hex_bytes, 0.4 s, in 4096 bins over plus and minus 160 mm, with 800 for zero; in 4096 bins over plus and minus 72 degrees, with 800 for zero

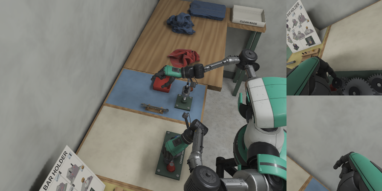R 117 911 1046, -61 79 7, -79 -61 8, 39, tips 15 9 124, 16 84 126, 6 43 74, -10 40 66, -22 40 60. L 174 1070 699, 0 100 2, 96 0 28, 17, tips 15 -25 124, 15 -70 125, 6 -43 74, -10 -40 66, -22 -39 60. Base. Camera 1142, 3 70 72, 100 -4 0

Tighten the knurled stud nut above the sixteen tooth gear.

8008008008008008009688008008008008008008008008008008008008008008007FF7F57F280C7FE2DAD2D800800800800800800800800800800800800800800800800800800
